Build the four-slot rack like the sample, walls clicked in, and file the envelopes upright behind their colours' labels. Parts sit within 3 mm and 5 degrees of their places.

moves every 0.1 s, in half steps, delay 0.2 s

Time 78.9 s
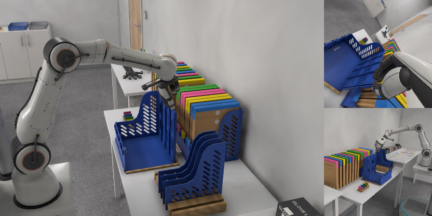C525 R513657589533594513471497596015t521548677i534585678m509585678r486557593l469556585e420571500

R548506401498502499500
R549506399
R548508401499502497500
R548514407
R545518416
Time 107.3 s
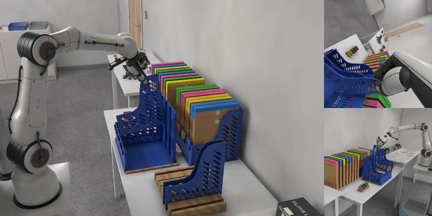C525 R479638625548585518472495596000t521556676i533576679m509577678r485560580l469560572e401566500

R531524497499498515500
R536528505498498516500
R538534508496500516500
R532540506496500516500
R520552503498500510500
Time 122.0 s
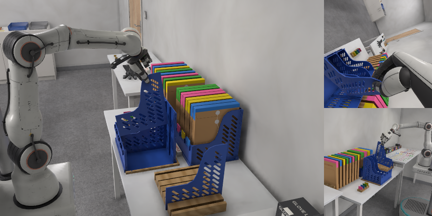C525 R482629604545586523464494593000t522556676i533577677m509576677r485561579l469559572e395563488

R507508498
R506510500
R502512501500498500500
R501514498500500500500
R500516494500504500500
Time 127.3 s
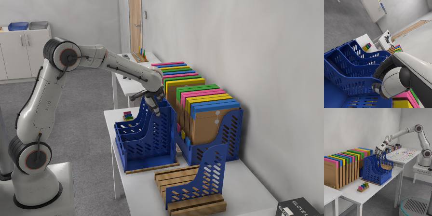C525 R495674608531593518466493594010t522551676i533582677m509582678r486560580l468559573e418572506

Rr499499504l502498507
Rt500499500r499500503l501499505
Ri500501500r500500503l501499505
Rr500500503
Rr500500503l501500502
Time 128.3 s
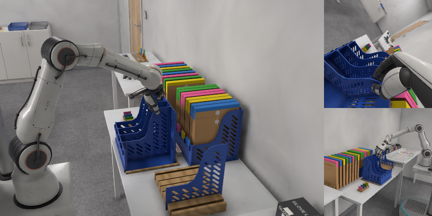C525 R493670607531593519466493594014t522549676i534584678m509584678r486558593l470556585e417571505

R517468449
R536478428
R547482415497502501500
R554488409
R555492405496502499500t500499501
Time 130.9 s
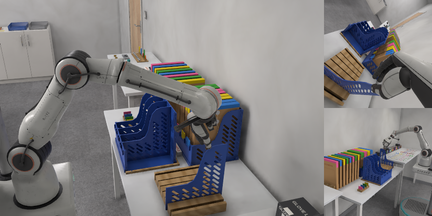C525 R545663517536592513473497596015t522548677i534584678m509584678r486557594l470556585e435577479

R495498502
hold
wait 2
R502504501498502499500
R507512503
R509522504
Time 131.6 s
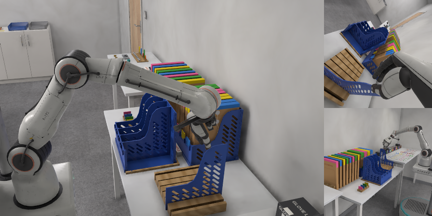C525 R544663517536592513473497596015t522548677i534584678m509584678r486557594l470556585e435576479

R510526502
R510526502
R510526502
R507524503
R506518502
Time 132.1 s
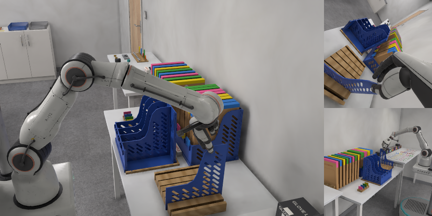C525 R547670518536593512474498596015t521548677i534584678m509584678r486557594l470556585e438579480

R502510501
hold
hold
Rt500504500i500497500m499497500
Rt500506500i500495500m499495500
Rt500506500i500495500m500495500
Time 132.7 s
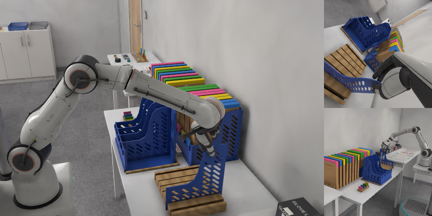C525 R549674519536592512474498596015t521548677i534584678m509584678r486557594l470556585e441580480

Rt500506500i500494500m500495500
Rt500506500i500494500m500495500
Rt500501500i500494500m500495500
Rt500508497i499497498m500497498r500500499l500500499
Rt501517494i498495497m500495497r500500496l500500496
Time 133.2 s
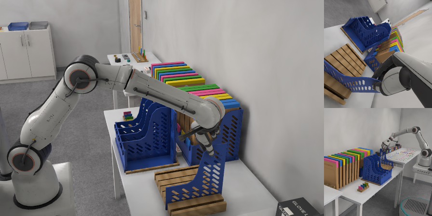C525 R549674519536592512474498596002t522555677i534578679m509578678r486557594l470556585e441580480

Rt502524491i497493496m499493495l501500496
Rt502521492i497491496r500500496l501501496
Ri498489496m499491495r500500496l501501496
Rr500500496
Rr500501496l500501497
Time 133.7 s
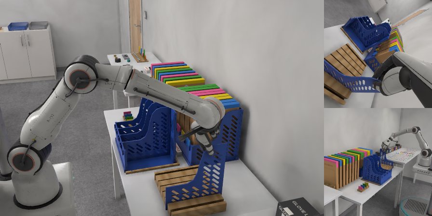C525 R549674519536592512474498596000t521557676i533577678m509578678r486557590l470556581e441580480

R498496499r500501496l500501497
R498486499
R498474499r500501496l500501497
R496458499
R492444503
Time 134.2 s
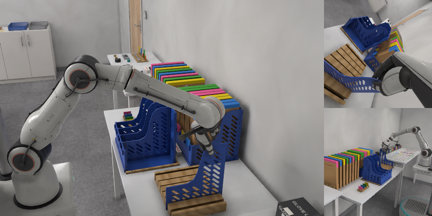C525 R549673519536592512474498596000t522557676i534577678m509577677r486557583l470558575e440580480

R485432511m499491496r499502499l500501499
R475430520501500498500
R464436533
R451446544501500498500r500502499
R440456552503498497500
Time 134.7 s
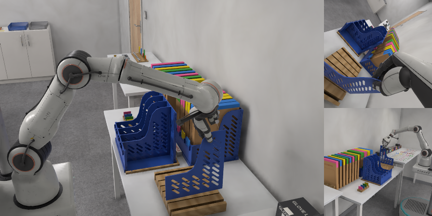C525 R546658521537592512474498596000t521557676i534576678m509577677r486560580l469560573e434576481

R430462559503498497500
R425468561
R425468563503498499500
R429466563503498497500
R435464559
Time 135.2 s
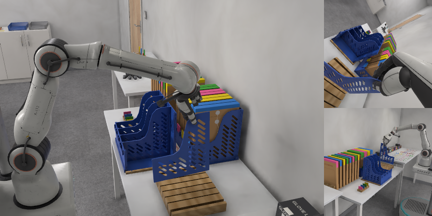C525 R530646536540591513473498596000t521557676i534576678m509577677r486561580l469560572e417568484

R434462556503498499500
R434464556503498497500
R429466557505498498500
R425468557505498498500
R422470560
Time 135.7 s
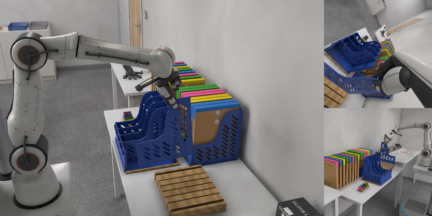C525 R512637553543589515472497596000t521557676i534576678m509577677r486561580l469560572e400564484

R423472561503498497500
R431474564503498497500
R441476561503498497500
R456482558
R471486553504498500500
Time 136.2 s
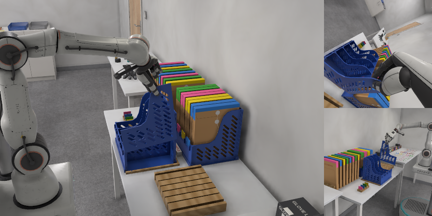C525 R492630571546587517471496596000t521557676i534576678m509577677r486561580l469560572e386563480

R486494542
R495498530503500499500
R502502518
R503502510
R503500503
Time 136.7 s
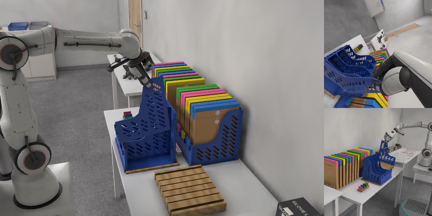C525 R485627585547586519471495596000t521557676i534576678m509577677r486561580l469560572e387563480

hold
hold
hold
hold
hold
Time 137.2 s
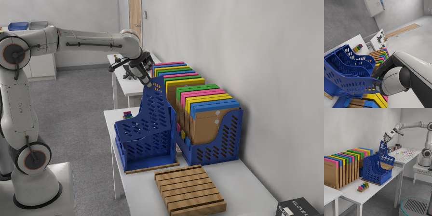C525 R486628586547586519471495595000t521557676i534576678m509577677r486561580l469560572e388563481

R500498496
R500498494
hold
hold
hold
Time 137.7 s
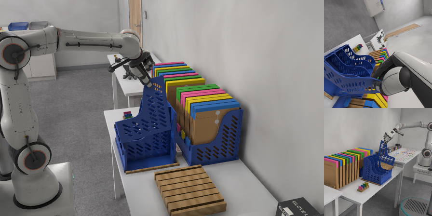C525 R486628586547586519471494595000t521557676i534576678m509577677r486561580l469560572e388563480

R500502500
R502504501501502498500
R504504500
R503504499
R504504500500502500500
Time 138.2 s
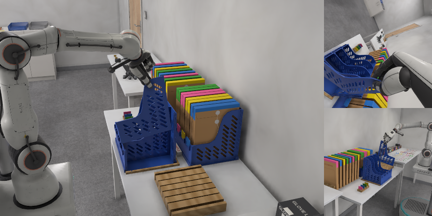C525 R486628586548586519471494596000t521557676i534576678m509577677r486561580l469560572e388563481

R504506500501502498500
R506506500501502498500
R506510500t503520493i497489496
R504512501
R502514501500498500500
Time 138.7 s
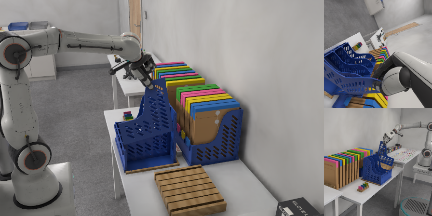C525 R488631587549585519473495596000t521557676i534576678m509577677r486561580l469560572e389563481

R501514496500500500500
R503514493
R504514495503502499500
R504514500
R502508501501498498500
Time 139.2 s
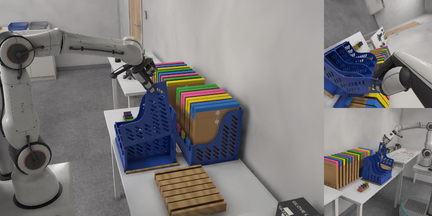C525 R489634587548586518473495596000t521557677i534576678m509577678r486561580l469560572e390563482

hold
hold
R500500496
R500502494500498500500
R500502496
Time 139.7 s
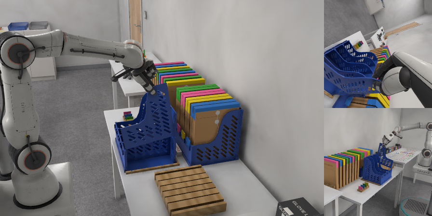C525 R490637588549585519473494596000t521557677i534576678m509577678r486561580l469560572e390563483

R499502497
R499504497
R499504497
hold
hold
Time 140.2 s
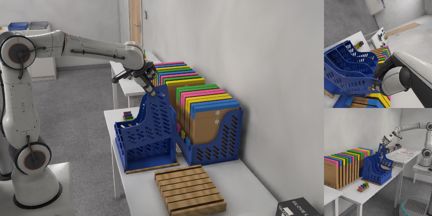C525 R490639587549585519472494596000t521557677i534576678m509577678r486561580l469560572e391563483

hold
R508508501499500504500
R520518503498500510500
R532526506496500516500
R538528508495502518500
R536534507496502516500
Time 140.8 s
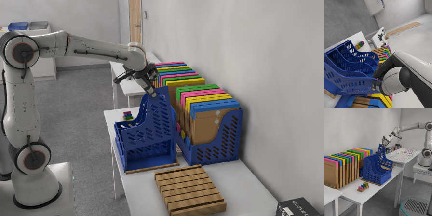C525 R492641588546587519472494596000t521557677i534576678m509577678r486561580l469560572e394563485

R529540507498500512500
R520552503497500507500
R509566499499500504500
R503578499
R501578498i497488495
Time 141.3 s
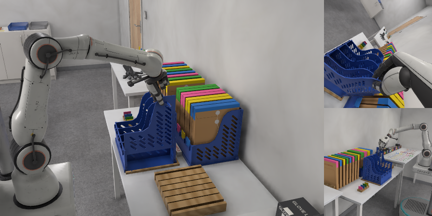C525 R500653590533593515473495596000t521557677i534576678m509577678r486561580l469560572e408566494

R499568497
R500548496
R501528496
R501514498
R501504498
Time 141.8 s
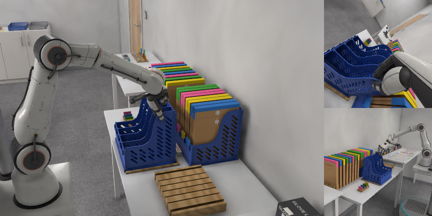C525 R500672590533593515473494596000t522557677i534576678m509577677r486561580l469560572e414569498

hold
hold
R499498497
hold
hold
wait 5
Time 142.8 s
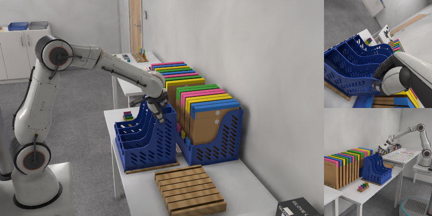C525 R500674590533593515473494596000t522556677i534576678m509577678r486561580l469560572e414569498

Rt502514496i498492497m500494498
Rt500504499i499498499m500498499
Rt500499500i500501500m500501500
Rt500499500i500501500m500501500
Rt500498500i500502500m500502500
Rt500498500i500502500m500502500
Rt500494500i500506500m500506500r500499502l500499502
Rm500505500r500496505l501497504
Rm500503500r500497509l501497508
Rr500499505l500499505
Rr500500503l500500503
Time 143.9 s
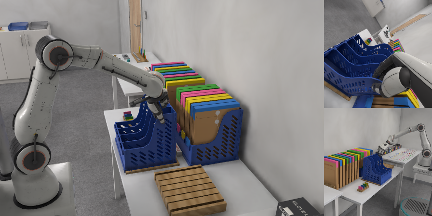C525 R500674590533593515473494596012t521550677i534583678m509584678r486559582l469558575e415569498

Rr500500503l500500502
Rl501500502
Rr500500503l501500502
Rr500500503l501500502
R497496497
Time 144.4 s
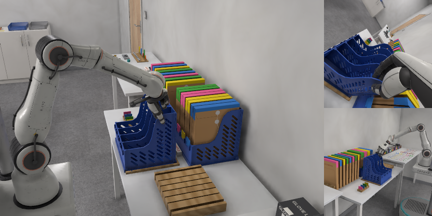C525 R500674590533593515473494596014t521549677i534584678m509584678r486558591l469557582e415569498

R493486495r500499502l500499502
R489474494
R484458492
R480450490
R486454491
R493470495
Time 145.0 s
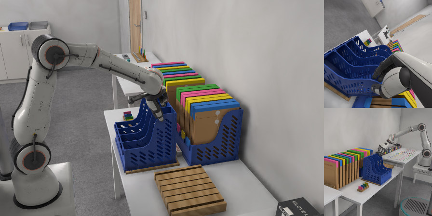C525 R498669589533593515473494596014t521549677i534584678m509584678r486557594l469555584e411567496

R499484497
hold
hold
hold
R499492497
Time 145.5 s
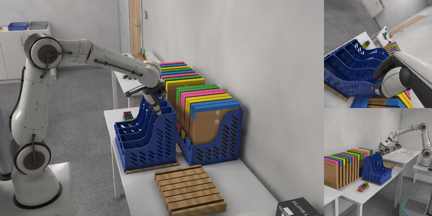C525 R496662588533593515473494596014t521549677i534584678m509584678r486557594l469555584e408566494

R499478497e500482500
R499462497e502464501
R499450497e500456500
R499450497e500458500
R499454497e500460500
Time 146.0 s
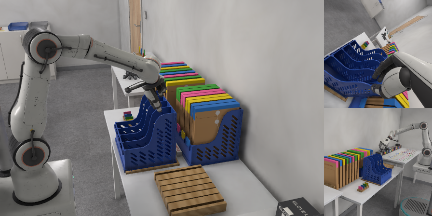C525 R496657588533593515473494596014t521549677i534584678m509584678r486557594l469555584e408562494

R499468497e504462501
Re504476501
hold
hold
hold
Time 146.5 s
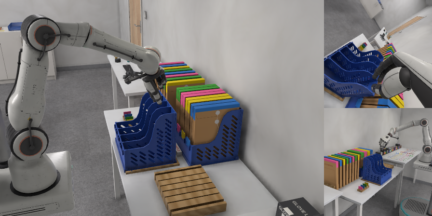C525 R496649588533593515473494596014t521549677i534584678m509584678r486557594l469555584e408552494

hold
hold
B500503500
B501508500
B502513500
B503518500
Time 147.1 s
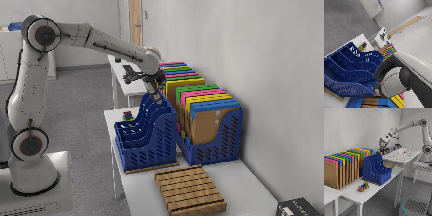C525 R496648589533593515473494596014t521549677i534584678m509584678r486557594l469555584e408552494

B503524500
B504529500
B504534500
B505538500
B505543500
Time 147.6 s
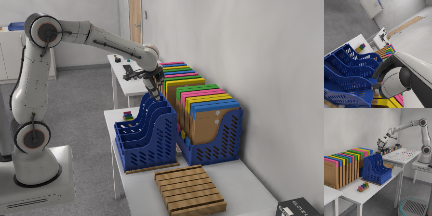C525 R494648601533593515473494596014t521549677i534584678m509584678r486557594l469555584e406552505

R498498499 B506547500
B507552500
B507555501
B507558501
B508561500
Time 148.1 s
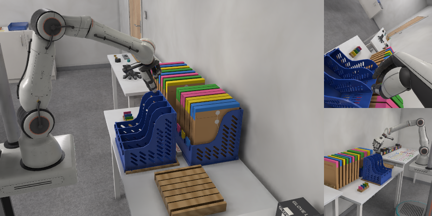C525 R490648627533593515473494596014t521549677i534584678m509584678r486557594l469555584e402552530

B509563500
B509566500
B509569500
B509571500
B509571500
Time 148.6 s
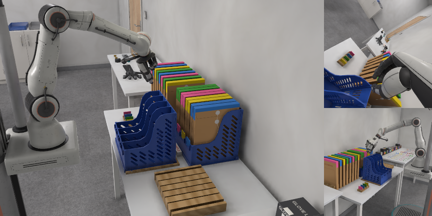C525 R484648662533593515473494596014t521549677i534584678m509584678r486557594l469555584e396552564

B509572500
B510573500
B510573501
B509573501
B509571500
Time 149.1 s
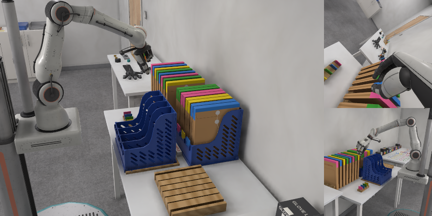C525 R477648702533593515473494596014t521549677i534584678m509584678r486557594l469555584e389552603

B509571500
B509569500
B509566500
B509564500
B508561500
